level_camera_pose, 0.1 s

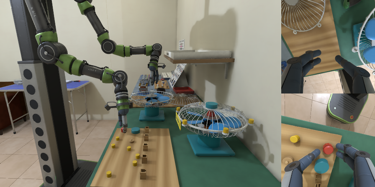R -96 372 772, -3 99 14, -23 -14 96, 40, tips 0 -29 145, 12 28 147, -12 27 146. L 87 234 1193, 0 100 0, -41 -1 -91, 36, tips 0 27 146, 12 -26 146, -12 -26 147. Base. Camera 407, -1 25 97, 100 3 0
R476593443497599514477486596040t500500500i500500500m500500500 L522559548500600500459499409036t500500500i500500500m500500500 B500500500

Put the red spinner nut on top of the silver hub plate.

R476595443497599514477486596040 L522558548500600500459500409035i500501500
